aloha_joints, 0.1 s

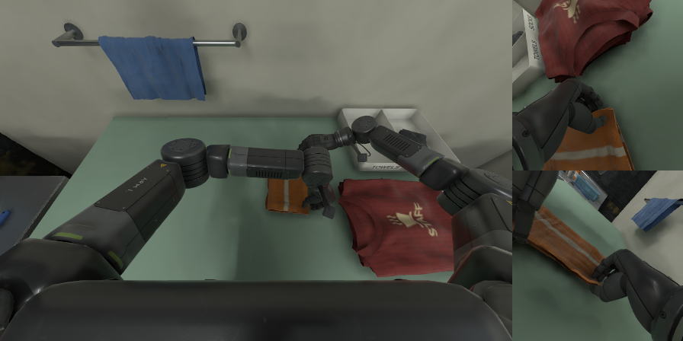R joints 60 48 -73 72 129 -61 -87, 493 -197 26, 2 31 -95, 4 95 31, 10, tips 15 34 124, 21 59 125, 4 60 125, -12 59 122, -28 60 109. L joints 69 -7 -91 88 64 -72 11, 299 -183 25, -3 31 -95, -9 95 31, 20, tips 15 -29 124, 21 -63 125, 4 -64 125, -12 -64 121, -27 -66 109. Torso joints 296. Base. Head 0 54. Camera 83 -3 574, 55 0 -84, 0 -100 0
[1.206, -0.124, -1.596, 1.531, 1.110, -1.254, 0.189, 0.20, 0.015, -0.029, 0.124, 0.021, -0.063, 0.125, 0.004, -0.064, 0.125, -0.012, -0.064, 0.121, -0.027, -0.066, 0.109, 1.046, 0.834, -1.269, 1.259, 2.252, -1.067, -1.512, 0.11, 0.015, 0.034, 0.124, 0.021, 0.059, 0.125, 0.004, 0.060, 0.125, -0.012, 0.059, 0.122, -0.028, 0.060, 0.109, 0.296, 0.000, 0.000, 0.000, 0.000, 0.951]

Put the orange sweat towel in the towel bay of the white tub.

[1.192, -0.104, -1.589, 1.553, 1.082, -1.211, 0.191, 0.26, 0.015, -0.027, 0.124, 0.021, -0.066, 0.125, 0.004, -0.066, 0.125, -0.012, -0.067, 0.121, -0.027, -0.069, 0.109, 1.073, 0.844, -1.293, 1.280, 2.205, -1.062, -1.468, 0.22, 0.015, 0.029, 0.124, 0.021, 0.062, 0.126, 0.004, 0.064, 0.125, -0.012, 0.063, 0.122, -0.028, 0.065, 0.109, 0.296, 0.000, 0.000, 0.000, -0.001, 0.950]
